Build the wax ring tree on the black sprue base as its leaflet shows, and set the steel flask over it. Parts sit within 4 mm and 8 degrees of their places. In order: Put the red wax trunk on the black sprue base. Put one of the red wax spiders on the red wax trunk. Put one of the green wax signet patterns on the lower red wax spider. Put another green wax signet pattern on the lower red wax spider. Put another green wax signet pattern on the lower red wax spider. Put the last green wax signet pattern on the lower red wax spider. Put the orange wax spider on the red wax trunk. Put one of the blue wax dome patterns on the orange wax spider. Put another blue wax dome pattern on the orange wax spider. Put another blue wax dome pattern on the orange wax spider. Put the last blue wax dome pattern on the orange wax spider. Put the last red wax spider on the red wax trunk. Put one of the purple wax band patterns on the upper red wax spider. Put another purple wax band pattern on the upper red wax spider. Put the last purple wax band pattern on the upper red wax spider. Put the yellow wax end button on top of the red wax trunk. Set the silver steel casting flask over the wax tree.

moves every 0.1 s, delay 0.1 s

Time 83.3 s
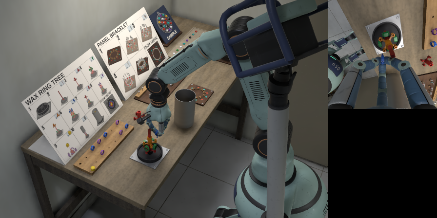C541 R502766528502600503478498597002t500491647i508504647m491505646e562647503

hold
hold
R500501501503499498500m501500500
R500502501506498496500
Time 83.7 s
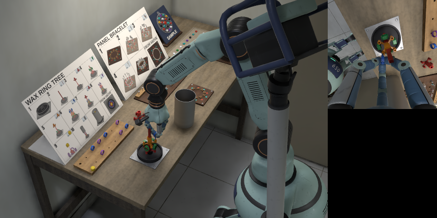C541 R501767528502600502478499598002t500491647i508504647m491505646e560647504

R499503500507498496500
R499504500505498498500
R500505500503499499500m501499499
R500505500
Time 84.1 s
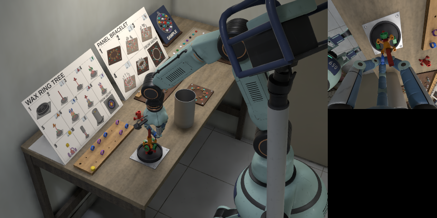C541 R501768528506599510475491597002t500491647i508504647m491505647e558648503

R500504500
hold
hold
hold
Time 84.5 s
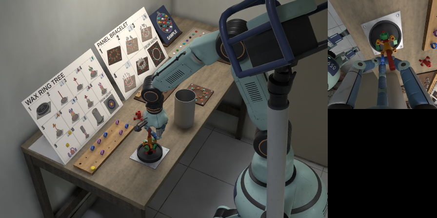C541 R501770528507599511475491596002t500491647i508504647m491505646e557648503

hold
hold
hold
hold
hold
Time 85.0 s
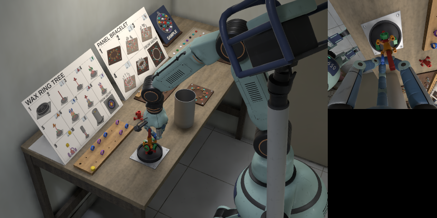C541 R501770528507599511475491596002t500491647i508504647m491505646e557648503

hold
Rm501500500
hold
hold
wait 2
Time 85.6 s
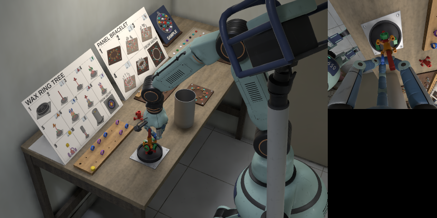C541 R501770528507599511475491596002t500491647i508504647m491505647e557648503

hold
R500501500
R500503500
Ri499500500m501500500
R501501501t500499500i501501500m499501500
Rt500496500i503502500m497502500
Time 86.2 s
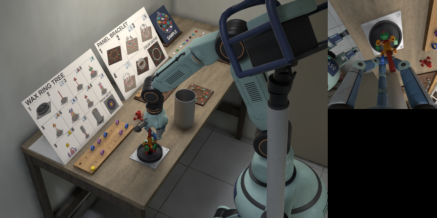C541 R501771528507599511475491596002t500491647i508504647m491505647e557649503

R501500501t500494500i505503500m495503500
R501500501499501501500t500495500i505503500m497502500
R502500502498502502500m498501500
R503500503495504504500
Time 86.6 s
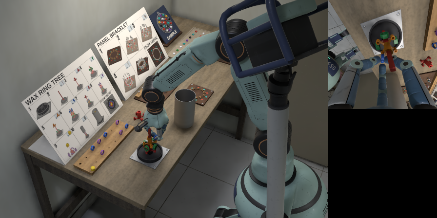C541 R501771529506599511476491597012t500486647i512507647m487508647e557649504

R504500504493507507500
R504500505490510509500
R503500506488510511500t500501500i499499500m501499500
R502500506488505512500i498499499m502499499
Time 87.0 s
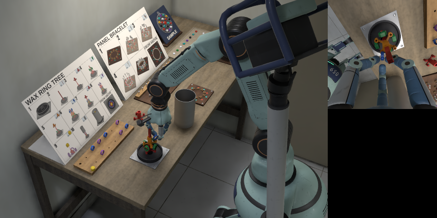C541 R503771530498600500486499599014t500485647i513508647m487508647e560647505

R500500507491499512500t500503500i497498500m503498500
R499500506494498509500t500501499i498499499m501499499
R497500506497500505500t500502500i498499500m502499500
R498500505499503502500t500501500m501500500
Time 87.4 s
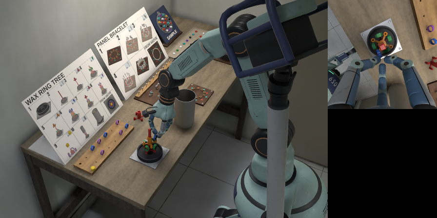C541 R502771532482597487489511599009t500487646i511506647m489506646e563647508

R500500503500506500500i499500500
R504500497502513496500i499499500m501499500
R508500490503520493500i499500500
R507499486503521493500
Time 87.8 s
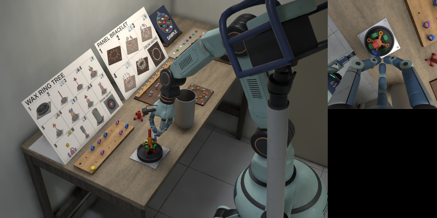C541 R502771533481598489499511599007t500488646i510506646m490506646e564646507

R503499487503518494500
R499500492502511496500
R497500497i501500500
R496500499m499501500
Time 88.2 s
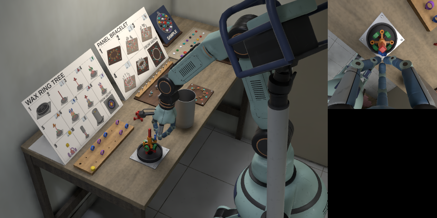C541 R504771528487599497524506597006t500488646i509506646m491505646e565645504

R497500499
R498500499
hold
hold
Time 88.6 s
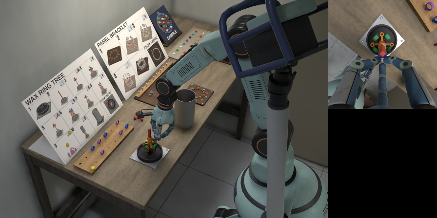C541 R503771528488599497525506597007t500488646i510506646m490506646e564646504

hold
hold
hold
R506495502
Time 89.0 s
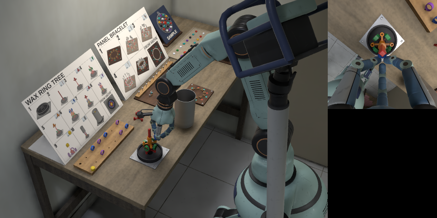C541 R503771528488599497525506597008t500488646i510506646m490506646e564646504

R511490505t500496500i503502500m497502500
R510489511500497499500
R504493519501493499500i503502500
R494501531502487498500
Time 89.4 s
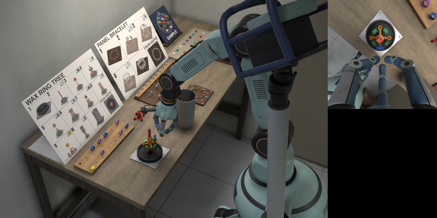C541 R507767531489599497522506597013t500485646i512507646m487507646e568644503

R484508540503481497500
R471512539503478497500
R460513532503477497500
R453514526503476497500
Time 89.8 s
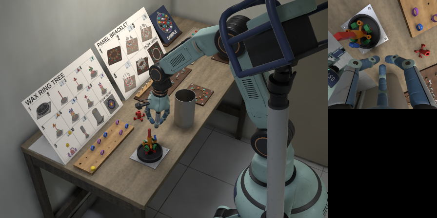C541 R497770547493600497494502600015t500484646i514508646m487508646e558650511

R451514523503477497500
R451514522503478498500
R454512519502480498500
R465509514502484499500
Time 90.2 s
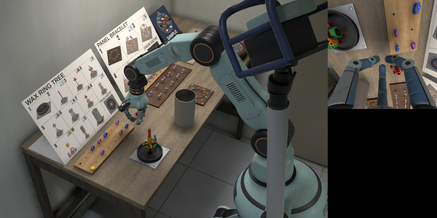C541 R479775556498600499465500594015t500484646i514508646m487508646e542663520

R477506510501489499500
R489503505501495500500
R496501501
hold
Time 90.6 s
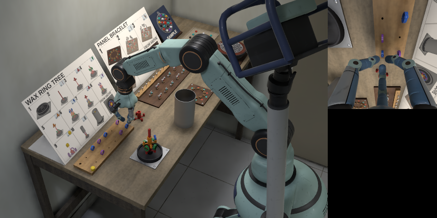C541 R468778561500600500449500586015t500484646i514508646m487508646e533673524

hold
R501508499502500499500
R501517499504500498500
R500520499503500498500
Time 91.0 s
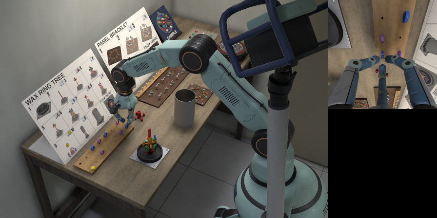C541 R468781560501600502449499586015t500484646i514508646m487508646e533673523

R500516500502500499500
R500509500
hold
hold
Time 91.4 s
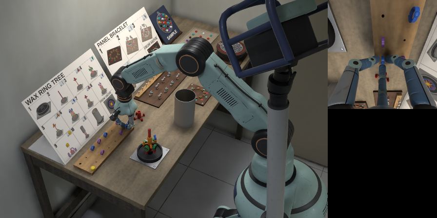C541 R468786560502600505449497586015t500484646i514508646m487508646e531676523

Rt500505500i496498500m503498500
R500500501
Rt500505500i496498500m504498500
Rt500505500i496497500m504498500
Rt500504500i496497500m504498500
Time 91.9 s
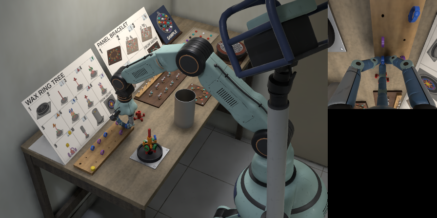C541 R468786560502600505449497586008t500489646i511506647m489507646e531676523

Rt500505500i496497500m504497500
Rt500501499i498499499m501499499
hold
hold
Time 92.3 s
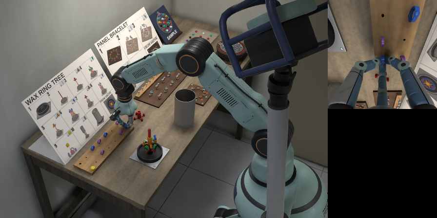C541 R468786560502600505449497586002t500493647i508505648m492505647e531676523

hold
R501500501t500501500
hold
hold
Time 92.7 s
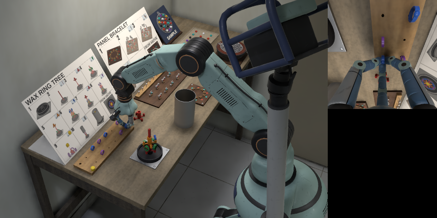C541 R469786561502600505449497586002t500492646i508505647m491505646e531676523

R500500501
hold
hold
hold
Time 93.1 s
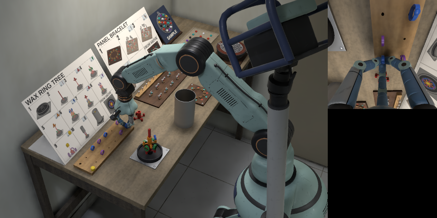C541 R469786561502600505449497586002t500492647i508505647m491505646e531676524

hold
R500494500
R500488500500499500500
R502479498500497500500
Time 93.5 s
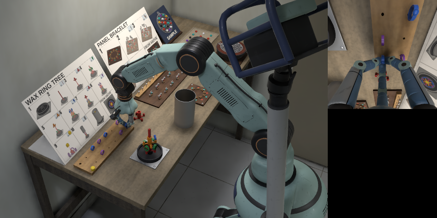C541 R469785561502600505449497586002t500492647i508505647m491505646e531675523

R506472495500493500500
R516470486499480500500
R528472477499466499500
R535472470499456499500
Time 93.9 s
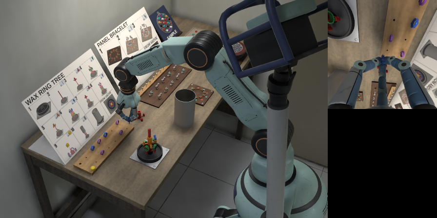C541 R472775558501600505437497577002t500492647i508505647m491505646e537668520

R537474466499451499500
R532485462499451499500
R524498460499455499500i499499499
R516506465499464499500
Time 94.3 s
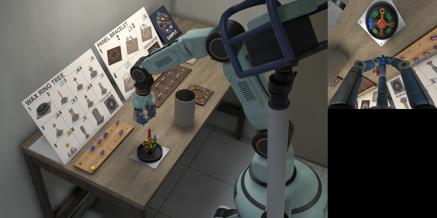C541 R488765542498600504401498512002t500492647i508505647m491505646e551653511

R509508474500475499500
R503505487500487500500
hold
hold
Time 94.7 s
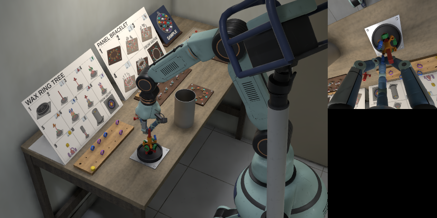C541 R491767533497600503402498480002t500492647i508505647m491505646e555650506

hold
R499503499499500500500
R499506499499499500500
R499507500
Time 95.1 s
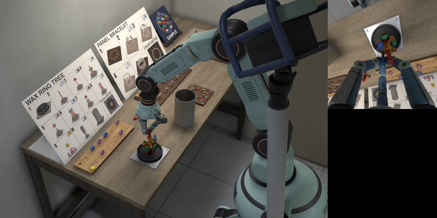C541 R491768532497600502402498479002t500492647i508505647m491505646e555650507

R500506500
R500504500
hold
hold
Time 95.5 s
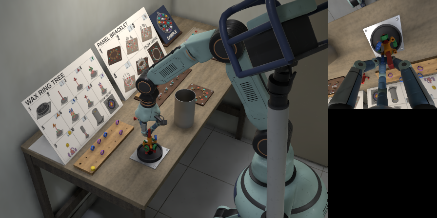C541 R491770533497600502402498479002t500492647i508505646m491505646e554651507

hold
R500501500
R500503500i499500500
R499503500m501500500
R499501501t500499500i501500500m499501500
Rt500496500i503501500m497502500
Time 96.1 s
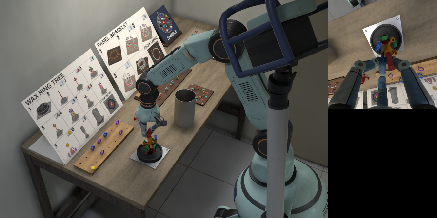C541 R491771533497600502402498479003t500492647i508505647m491505646e553651507

Rt500494500i505503500m495503500
R499500501499501499500t500494500m497502500
R498500502498502499500
R497500503497504498500
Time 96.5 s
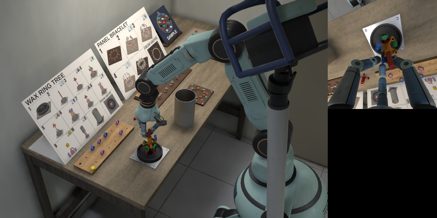C541 R491771533498600501402498480012t500486647i512507647m487508646e553652508

R496499504496506497500
R495500504495508495500
R495500503493508494500t500501500i499499500m500499500
R494500501490503492500i498499499m501499499
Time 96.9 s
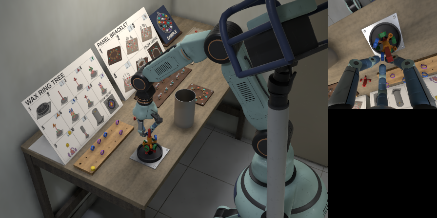C541 R489771534503600496401502488014t500485647i513508647m487508646e549654510

R495501500488498492500t500504500i497498500m503498500
R495502499491498494500t500501499i498499499m501499499
R495501498496500497500t500502500i498499500m502499501
R495500498499503499500t500501500m501500500
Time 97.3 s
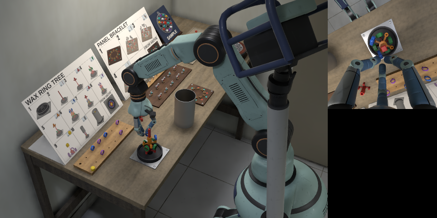C541 R487771534513597481401511488009t500487646i511506647m489506646e543660515

R497500499500507500500
R503500504503513502500i498499500m501499500
R509499509507519504500i499500500
R513498507508521504500i501500500
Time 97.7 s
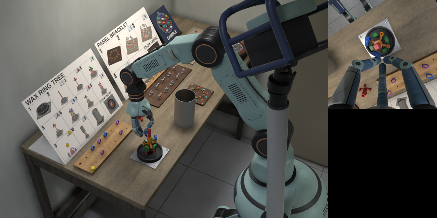C541 R486771534511597481401511499007t500488646i510506647m490506646e543660515

R513499503506518503500i501500500
R508500499504511501500
R503500497
R501500496
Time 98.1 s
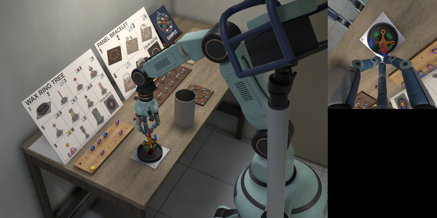C541 R491771536503599488403506525007t500488646i510505646m490505647e549655512

hold
R500500499
R500500499
hold
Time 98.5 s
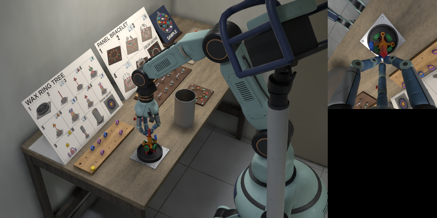C541 R491771535503599489403506525007t500488646i510505646m490505647e549655512

hold
hold
hold
R498494506
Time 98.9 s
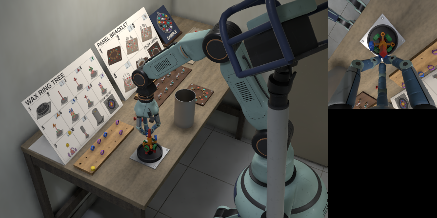C541 R491771535503599489403506525007t500488646i510505646m490505647e550655512

R496489511500499500500t500496500i504502500m496503500
R491490509500492501500
R485494504500483502500i503502500
R475500498501471504500
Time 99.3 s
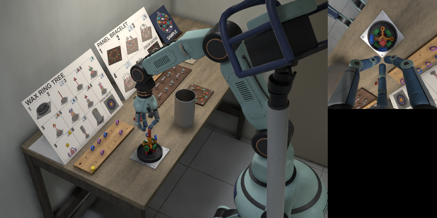C541 R489767538503599489402505520012t500485646i512507646m488507646e549655513

R468505493501461505500
R464508491502456505500
R462509490502454505500
R462509490502453504500
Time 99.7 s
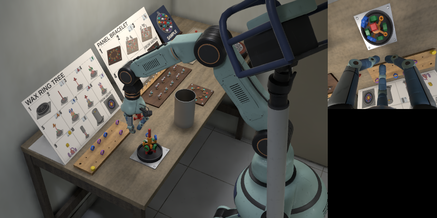C541 R476769536503600491405500468015t500484646i514508646m486508647e542660513

R463509490502453504500
R462509490502452504500
R462509490502453504500
R462509490502453503500
